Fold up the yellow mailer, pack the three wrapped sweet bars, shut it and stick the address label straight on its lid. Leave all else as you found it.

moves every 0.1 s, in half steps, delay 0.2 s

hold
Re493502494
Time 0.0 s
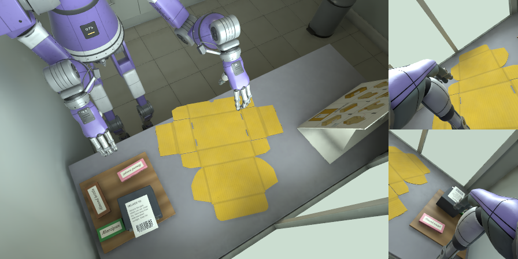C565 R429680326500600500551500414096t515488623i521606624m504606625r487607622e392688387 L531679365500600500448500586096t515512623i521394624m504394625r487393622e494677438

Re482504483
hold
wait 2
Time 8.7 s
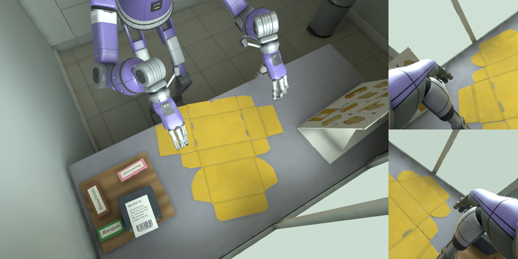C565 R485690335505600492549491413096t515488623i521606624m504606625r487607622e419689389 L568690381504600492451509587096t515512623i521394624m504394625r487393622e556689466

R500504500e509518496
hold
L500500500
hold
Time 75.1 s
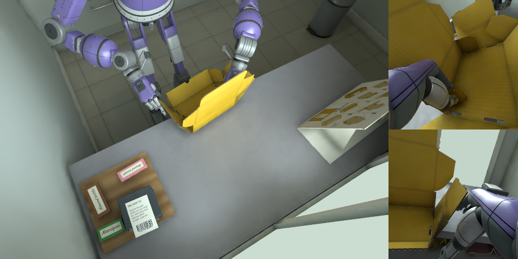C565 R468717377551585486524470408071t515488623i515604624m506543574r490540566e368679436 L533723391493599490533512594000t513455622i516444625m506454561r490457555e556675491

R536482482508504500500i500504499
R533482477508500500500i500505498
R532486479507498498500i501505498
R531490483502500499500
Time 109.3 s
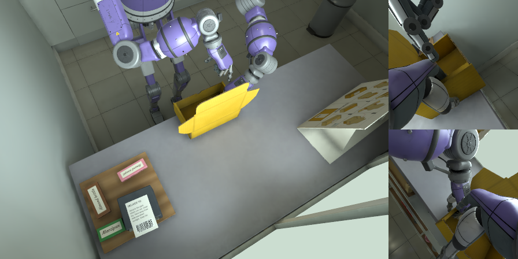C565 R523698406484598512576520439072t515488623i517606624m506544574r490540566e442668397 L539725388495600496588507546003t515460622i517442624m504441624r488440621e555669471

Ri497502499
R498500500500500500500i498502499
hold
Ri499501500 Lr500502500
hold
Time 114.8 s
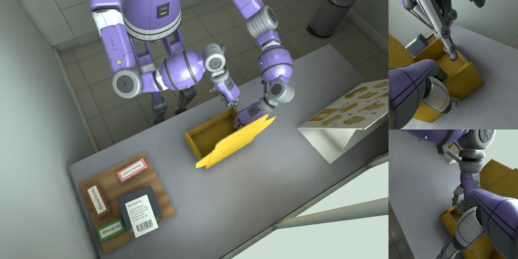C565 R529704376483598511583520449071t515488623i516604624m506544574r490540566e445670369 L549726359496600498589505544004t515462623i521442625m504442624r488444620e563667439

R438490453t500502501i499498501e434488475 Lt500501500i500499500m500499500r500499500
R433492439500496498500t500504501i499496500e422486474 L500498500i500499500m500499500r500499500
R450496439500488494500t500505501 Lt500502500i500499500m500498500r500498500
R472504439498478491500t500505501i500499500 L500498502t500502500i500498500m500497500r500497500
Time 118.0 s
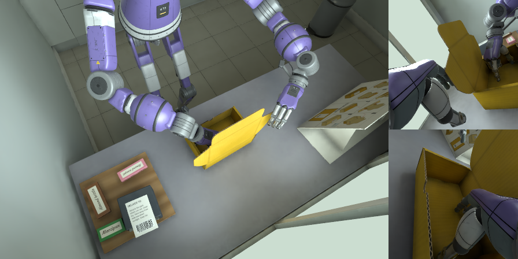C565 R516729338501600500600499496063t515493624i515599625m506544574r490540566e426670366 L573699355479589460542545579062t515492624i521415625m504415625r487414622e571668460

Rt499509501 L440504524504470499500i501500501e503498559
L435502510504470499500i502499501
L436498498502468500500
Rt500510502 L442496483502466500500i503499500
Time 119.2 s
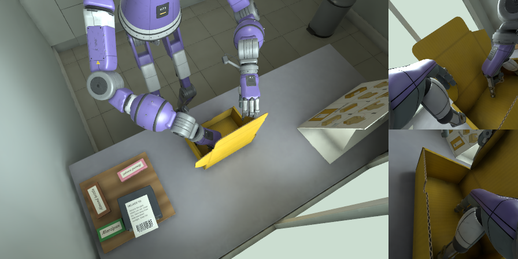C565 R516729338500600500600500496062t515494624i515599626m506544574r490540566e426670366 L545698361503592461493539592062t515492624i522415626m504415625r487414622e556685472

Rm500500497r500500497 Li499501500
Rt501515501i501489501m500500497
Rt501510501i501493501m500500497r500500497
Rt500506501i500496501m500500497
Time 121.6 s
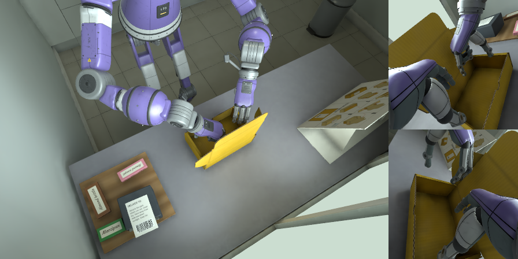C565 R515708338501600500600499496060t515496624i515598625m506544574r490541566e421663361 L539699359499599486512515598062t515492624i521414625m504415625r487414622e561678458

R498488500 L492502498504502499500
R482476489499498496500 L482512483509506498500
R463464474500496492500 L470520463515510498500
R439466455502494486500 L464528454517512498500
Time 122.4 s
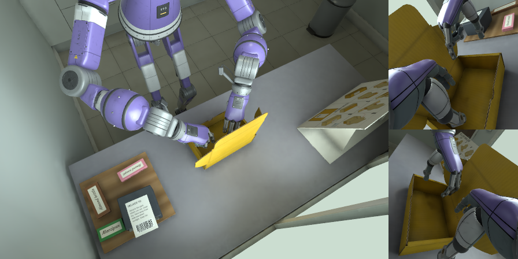C565 R502701328513599501599487501060t515496624i515598625m506544574r490541566e410660361 L531706350500600499521501598062t515492624i521414625m504415625r487414622e557677445

R418494435501490480500 L491570496500500500500
R434496435501492482500 L493564496
R457498435500494484500 L497554497
R488500435499494487500 L498542500
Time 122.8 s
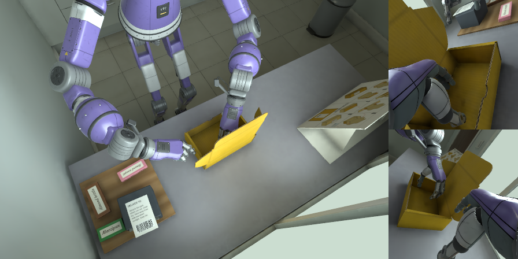C565 R485699315528596503596472508060t515496624i515598625m506544574r490541566e401659364 L529719348500600500522500598062t515492624i521414625m504415625r487414622e552680443

R515502436500496492500 L500534500
R536504447501500494500 L500526500
R545506462500502494500 L500522500
R549508488501504490500 L500516500
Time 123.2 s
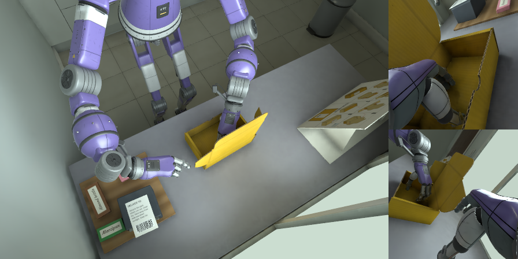C565 R484699302537593505592463511060t515496624i515598625m506544574r490541566e411658360 L529728348500600500522500598062t515492624i521414625m504415625r487414622e550682444

R548510512502506486500 L500522502
R536510520501506490500 L501524502m500498501
R516504508 L501524504m500497501
hold
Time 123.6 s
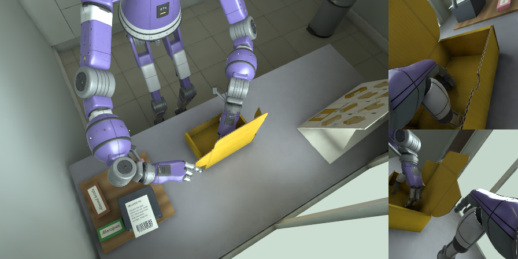C565 R493700300543590504590457508060t515496624i515598625m506544574r490541566e422658358 L529729348500600499522501598062t515493624i521416625m504416625r487414622e549682444

Lt501497501i500498501m500496501
hold
Lt501496501m500495501
Li500497500
R503500495 Li500496500
Lt501496501
L501526504t502495501
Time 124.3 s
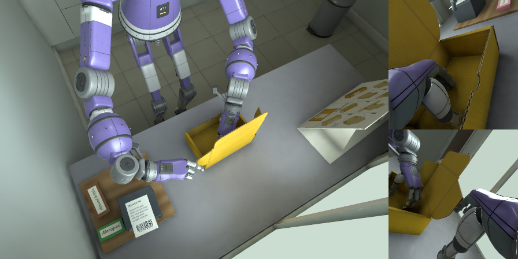C565 R495700301545589503589455507060t515496624i515598625m506544574r490541566e421660359 L529728347500600499522501598063t514493624i521416626m504414625r487414622e549682444

Li500496500
Lt501497500i500499500m500499501
R497502503500502498500 Lt501492500i500503500m500502500
R489502526500506500500e444518517 Lt501486499i500507500m500504500
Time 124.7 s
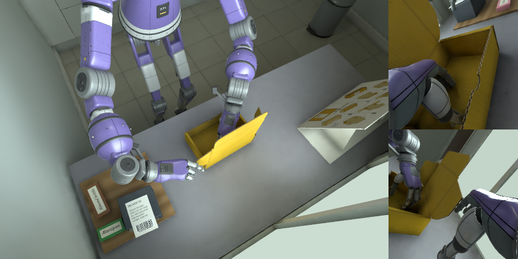C565 R495700301545589503589455507060t515496624i515598625m506544574r490541566e422660359 L529728348500600500522500598063t515493625i521416626m504414625r487414622e549682444

R479502548500510500500e411526531 Lt501483499i500508500m500504500
R476504562500516500500e396526541 Lt501484499i500506500
R482504563500520500500 Lt501488500i500504500m500501500
R493504566501526502500i501501500 Lt501494500i500501500m500499500
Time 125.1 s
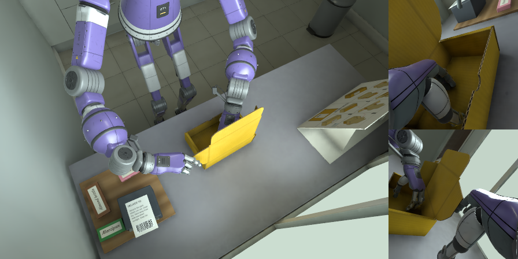C565 R492700308545589501589455502060t515496624i514597625m506544574r490541566e411663363 L528728347500600499522501598057t514490624i521418626m504417625r487414622e549682444

R508502566501530502500 Lt501498500i500499500m500498500
R519502561499532504500 Lt501501500
R529498555500532502500 Lt501502500i500498500m500498500
R539496549501532502500i502501500
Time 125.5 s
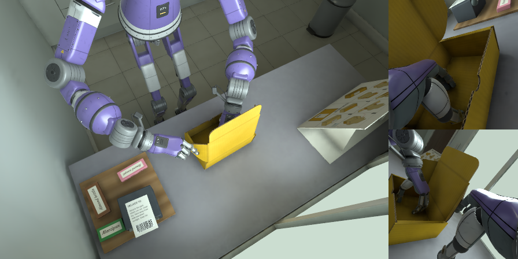C565 R491701321542590492589457484060t515496624i514598625m506544574r490541566e393664371 L528728347500600499522501598053t515486624i521419625m504417625r487414622e549682444

R545494541501532502500 Lt501503500i500497500
R552492530501532502500i503502500
R548492521501532502500i503502500
R515494522501520504500
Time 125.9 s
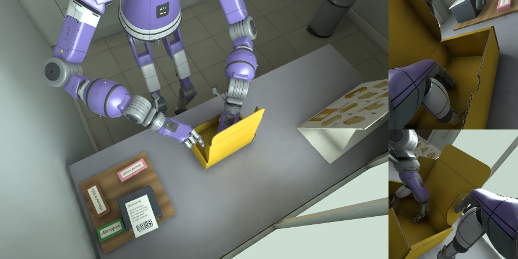C565 R498700330538591484583459463059t515496624i514597625m506544574r490541566e390666374 L528728347500600499522501598054t515487624i521419625m504416625r487414622e549682444

R480496530502504507500 Lt500504501m500499500
R458496535504494509500i501502500 Li500497500
R455494530506496510500t500503500i500498500 L502522507
R455488499506510510500t500505500i499495500 L502500507
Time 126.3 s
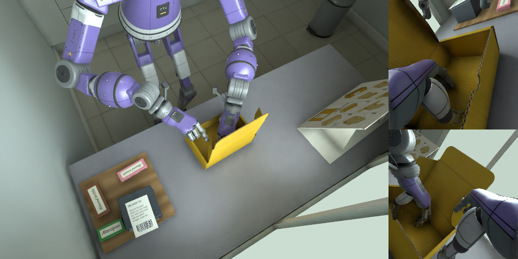C565 R499699336533592481580462454060t515496624i516598625m506544574r490541566e394674380 L528728347500600499522501598054t515487623i521419625m504416625r487414622e549682444

R458480464508526510500t500505500 L502474509
R461474444508536510500t500504500i499495500 L500436508
R459472444506538510500t500505500i499496500m500500499 L496410509t501502500i500499500m500499500
R462480449506536508500t500502500i500498500m500499500e508492486 L496410515500504500500
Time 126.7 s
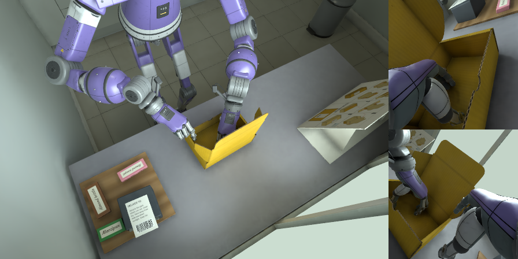C565 R489696334525595483577470444053t515501624i516593626m506544574r490541566e388670380 L529725348500600500522500598060t514490624i521416625m504415625r487414622e549682444

R476488467505524505500 L499442512t500501500
Rt500499500 L500480506502502500500
hold
Rm500501500
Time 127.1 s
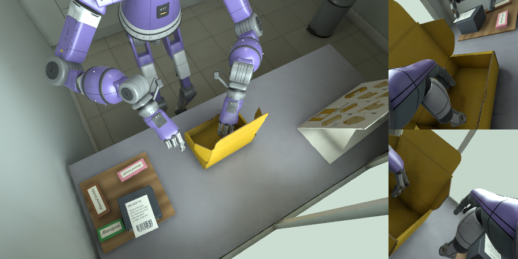C565 R483692326517597482565475428048t515503624i515591626m506543574r490541566e389669377 L528710351500600500523500597062t515492624i521415625m504414625r487414622e554679444

R500500500500500500500 L500500500
R493498494500506500500 L499488504
R487496486501512502500 L500472508500502500500
R479494476503522503500 L508464518500510500500
R474494466505530503500 L521466530502520499500
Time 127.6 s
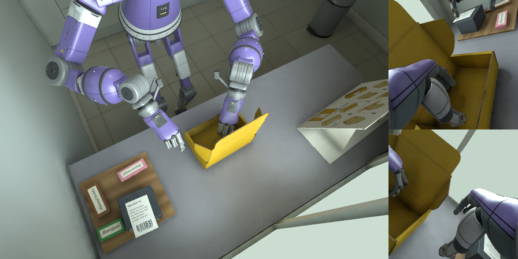C565 R482692325517597482564475427049t515503624i515591626m506544574r490541566e390669377 L528709351500600500523500597062t515492624i521415625m504414625r487414622e554679444

R469494461505536503500 L533476541502530499500
R467494459505540503500 L542486546504536499500
R469494459505540503500 L543496548504538499500
R469496459507540504500 L545496549504540499500
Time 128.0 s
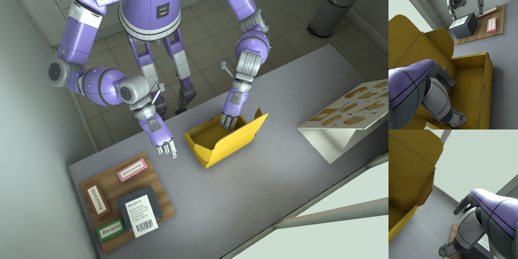C565 R477690319511598482549479415049t515503624i515591626m506544574r490541566e392669376 L532702357501600501536499593062t515492624i521415625m504414625r487414622e560675447

R469496459507538504500 L545498549504540499500
R469496459505536503500 L546496547505538497500
R478496472503528503500 L545496549505538497500
R491498487 L545496549504538499500
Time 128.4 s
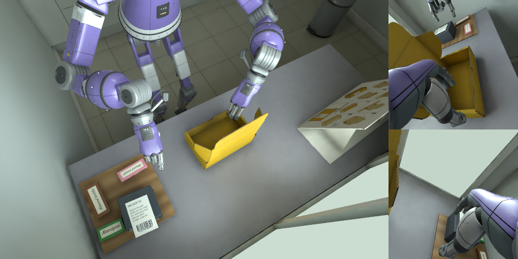C565 R470689311505599485524485404049t515503624i515591626m506544574r490541566e398670373 L541701367503600503560496580062t515492624i521415625m504414625r487414622e568670453

L530498535502526499500
L514498516
hold
L500502500502500500500
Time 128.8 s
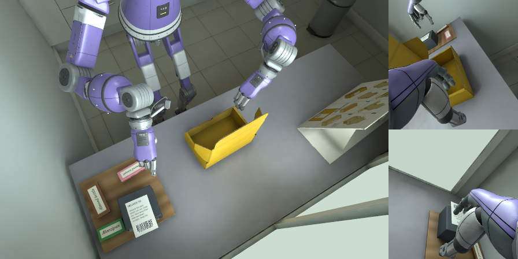C565 R467688307502599486512486402049t515503624i515591626m506544574r490541566e401670372 L550700376505600504578494562062t515492624i521415625m504414625r487414622e572666458

hold
hold
hold
L498500500
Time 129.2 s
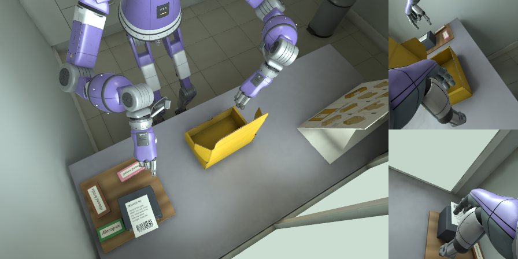C565 R467688307502599486512486402049t515503624i515591626m506544574r490541566e401670372 L550700377505600505579493562062t515492624i521415625m504414625r487414622e573666458

R498500501 L498500501
hold
hold
hold
R475512492499516496500t500503500i500497500
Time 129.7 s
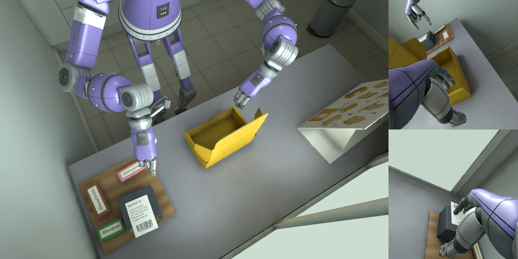C565 R467688307502599486512486402049t515503624i515591626m506544574r490541566e400670372 L550700377505600505578493562062t515492624i521415625m504414625r487414622e573666458

R449520483500530492500t500505500i500495500m500500499
R434526477501538490500t500502500i500499500m500499500
R434524475501538490500t500505500i500495500e480504515
R436526477501540490500t500499500i500501500e482504514
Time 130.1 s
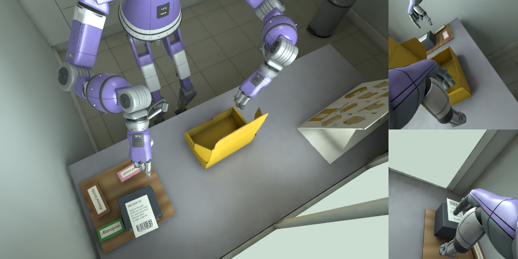C565 R462691305503599486501486401045t515505624i516588626m506544574r490541566e398671374 L550700377505600505578493562062t515492624i521415625m504414625r487414622e573666458

R438524478501538490500
R436526477501540490500m500501500
R436524477501538490500
R436524477501538490500
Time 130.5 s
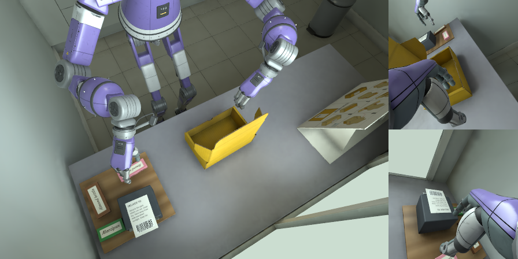C565 R448696301507599485473488405043t515506624i515587626m506543574r490541566e395672377 L550700377505600505578493562062t515492624i521415625m504414625r487414622e573666458

R436524477501540490500
R438524478502538492500
R436526477502538492500
R436526477501538490500e500500500
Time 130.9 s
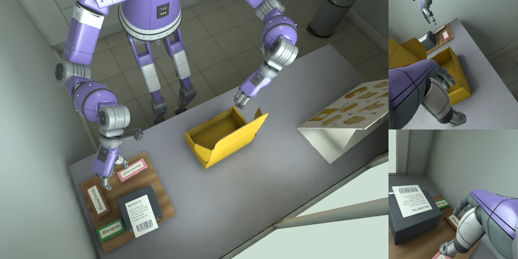C565 R435701296510598483447491416045t515506624i515588626m506544574r490541566e394674380 L550700377505600505578493562062t515492624i521415625m504414625r487414622e573666458

R436526477501540490500
R436524477500540492500
R441522481500536492500
R462514486500522494500
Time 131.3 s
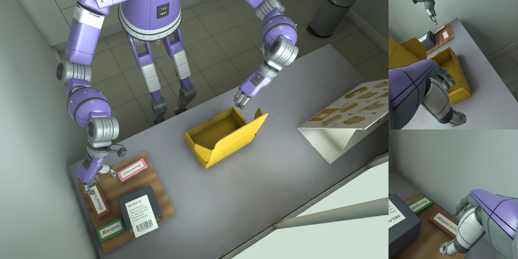C565 R422706291512597481425497433045t515505624i515588626m506544574r490541566e394675380 L550700377505600505578493562062t515492624i521415625m504414625r487414622e573666458

hold
R500500500
R502498500500500502500
hold
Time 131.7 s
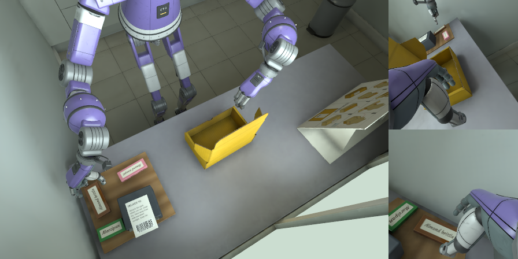C565 R413709288514597479415501447045t515505624i515588626m506544574r490541566e396675379 L550700377505600505578493562062t515492624i521415625m504414625r487414622e573666458

R500504498
R500524494
R500544485
R500552484500498500500
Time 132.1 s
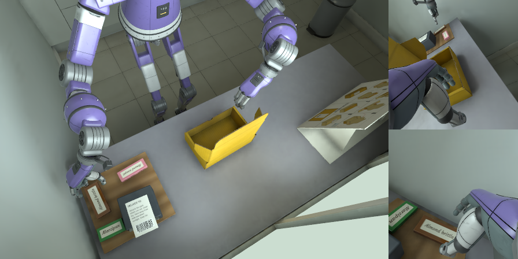C565 R414709288513597479415500447045t515505624i515588626m506544574r490541566e396675379 L550700377505600505578493562062t515492624i521415625m504414625r487414622e573666458

R500550484
R499544487
R501538490t500503500i500498500
R502534492t500508500i500492500
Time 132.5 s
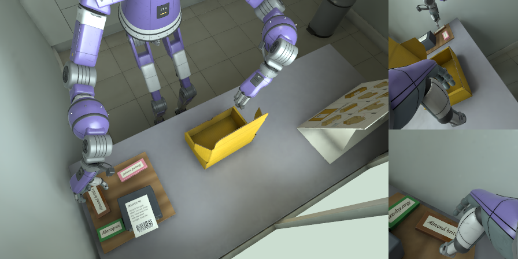C565 R413719285513597480416500446045t515505624i515588626m506544574r490541566e399676379 L550700377505600505578493562062t515492624i521415625m504414625r487414622e573666458

R500530492t500512500i500488500
R500520494t500511500i500488500
Rt500505500i499500500
Rt500501500i500498500m500500499
